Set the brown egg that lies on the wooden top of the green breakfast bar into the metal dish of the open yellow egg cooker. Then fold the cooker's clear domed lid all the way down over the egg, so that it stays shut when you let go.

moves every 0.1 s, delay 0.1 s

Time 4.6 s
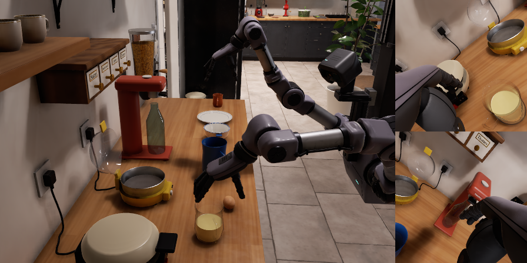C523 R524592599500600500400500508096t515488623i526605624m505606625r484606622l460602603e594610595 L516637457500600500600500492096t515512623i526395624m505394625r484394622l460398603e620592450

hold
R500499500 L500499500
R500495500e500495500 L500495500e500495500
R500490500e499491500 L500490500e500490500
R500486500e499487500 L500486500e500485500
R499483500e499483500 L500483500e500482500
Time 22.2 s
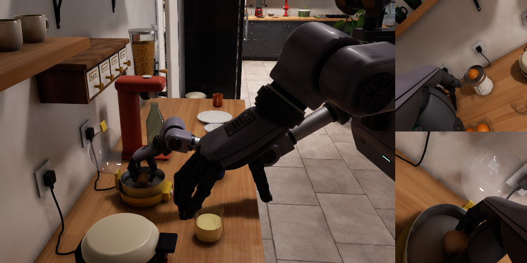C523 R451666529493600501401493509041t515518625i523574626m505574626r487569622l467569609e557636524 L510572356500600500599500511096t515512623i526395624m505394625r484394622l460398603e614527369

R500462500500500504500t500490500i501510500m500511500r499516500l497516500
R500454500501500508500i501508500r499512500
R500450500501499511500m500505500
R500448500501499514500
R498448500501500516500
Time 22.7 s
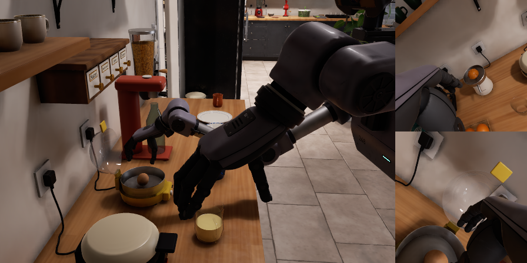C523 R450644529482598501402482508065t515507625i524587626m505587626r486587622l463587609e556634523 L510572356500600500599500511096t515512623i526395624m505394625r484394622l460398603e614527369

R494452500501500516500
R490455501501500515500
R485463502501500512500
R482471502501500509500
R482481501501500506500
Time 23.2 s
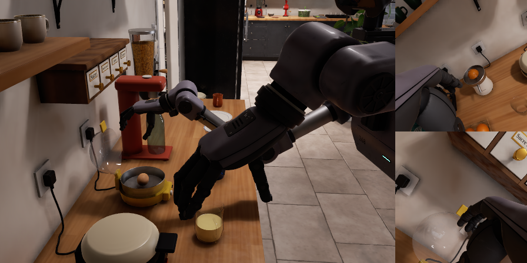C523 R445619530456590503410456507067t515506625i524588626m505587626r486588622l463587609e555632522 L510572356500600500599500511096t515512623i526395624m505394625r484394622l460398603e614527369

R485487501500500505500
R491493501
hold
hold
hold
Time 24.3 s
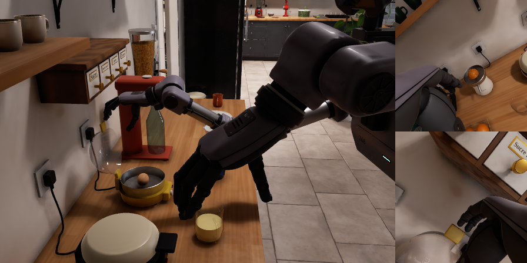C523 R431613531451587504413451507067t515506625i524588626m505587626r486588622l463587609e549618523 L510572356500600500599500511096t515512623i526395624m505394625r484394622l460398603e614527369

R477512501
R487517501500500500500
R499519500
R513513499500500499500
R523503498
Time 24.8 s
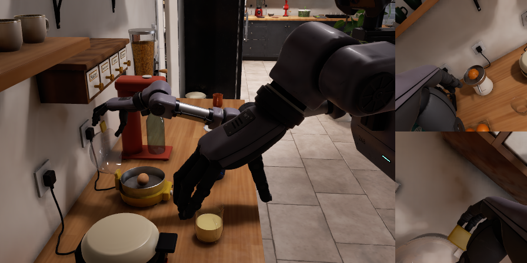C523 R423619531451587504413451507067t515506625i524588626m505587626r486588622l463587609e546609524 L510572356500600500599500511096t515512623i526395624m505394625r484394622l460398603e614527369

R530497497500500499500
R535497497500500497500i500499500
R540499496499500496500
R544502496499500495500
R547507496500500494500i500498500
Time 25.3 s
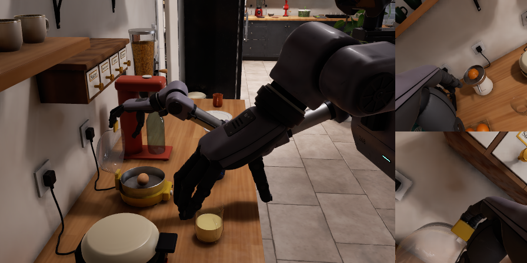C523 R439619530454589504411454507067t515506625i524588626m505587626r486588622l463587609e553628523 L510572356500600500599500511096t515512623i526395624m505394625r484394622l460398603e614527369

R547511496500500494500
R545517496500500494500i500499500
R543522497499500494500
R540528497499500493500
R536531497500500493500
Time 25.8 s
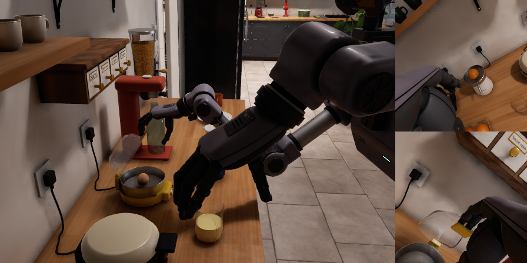C523 R464626528463593503408462508067t515506625i524587626m505588626r486588622l463587609e564645519 L510572356500600500599500511096t515512623i526395624m505394625r484394622l460398603e614527369

R532535497500500493500
R529539497499500494500i500500499
R522538498499500495500
R516536499500500495500
R511531500500500495500
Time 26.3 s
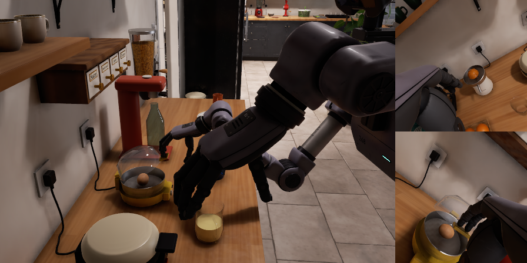C523 R481645527472596502404472508067t515506625i524587625m505588626r486588622l463587609e578658517 L510572356500600500599500511096t515512623i526395624m505394625r484394622l460398603e614527369

R507526500500500496500i500500501
R503517500
R502512499500500499500
R501506500500500499500
R500505500
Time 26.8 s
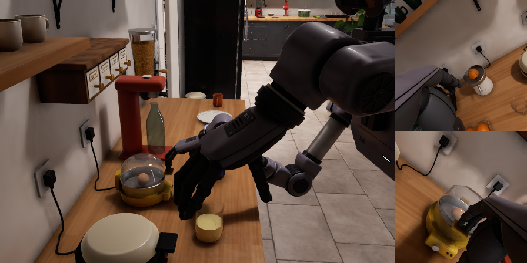C523 R485657526478597502403477508067t515506625i524587626m505588626r486588622l463587609e585662517 L510572356500600500599500511096t515512623i526395624m505394625r484394622l460398603e614527369

R500504500
R501503500
R501502500
R500502500500500499500
R500502500
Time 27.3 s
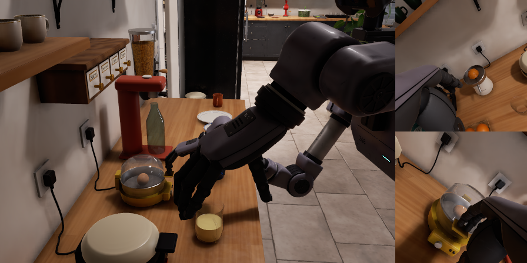C523 R485659526478598502403478508067t515506625i524587626m505588626r486588622l463587609e586662517 L510572356500600500599500511096t515512623i526395624m505394625r484394622l460398603e614527369

R500502500
R500503500
R500503500
R500502500
R500502500
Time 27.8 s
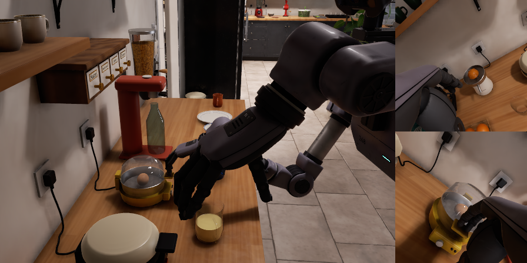C523 R485661526479598502403479508067t515506625i524587626m505588626r486588622l463587609e586663517 L510572356500600500599500511096t515512623i526395624m505394625r484394622l460398603e614527369

hold
hold
R502487500
R504472500
R508460499
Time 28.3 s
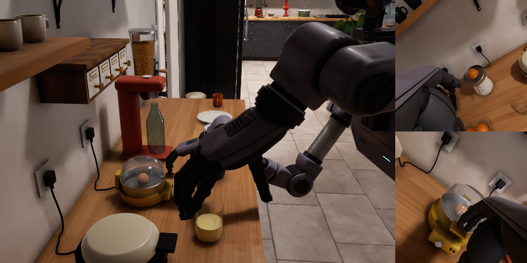C523 R486657526479598502403479508067t515506625i524587626m505588626r486588622l463587609e585662517 L510572356500600500599500511096t515512623i526395624m505394625r484394622l460398603e614527369

R513455498
R517458498
R518464499
R516473499
R513479498
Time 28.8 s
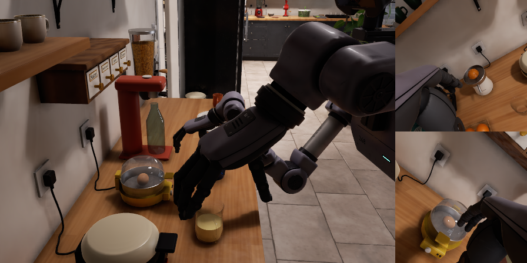C523 R494636526479598502403479508067t515506625i524587626m505588626r486588622l463587609e578656513 L510572356500600500599500511096t515512623i526395624m505394625r484394622l460398603e614527369

R508488499
R503496500
hold
hold
hold
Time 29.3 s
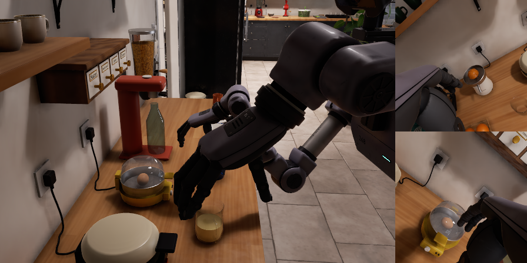C523 R497632525479598502403479508067t515506625i524587626m505588626r486588622l463587609e576654510 L510572356500600500599500511096t515512623i526395624m505394625r484394622l460398603e614527369

hold
hold
hold
hold
hold
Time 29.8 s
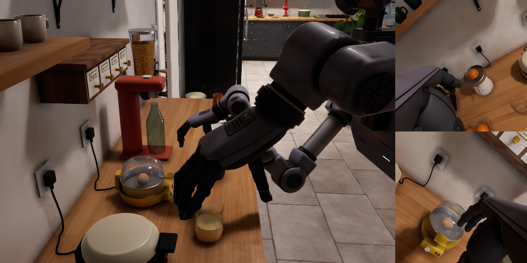C523 R497632525479598502403479508067t515506625i524587626m505588626r486588622l463587609e576654510 L510572356500600500599500511096t515512623i526395624m505394625r484394622l460398603e614527369

done
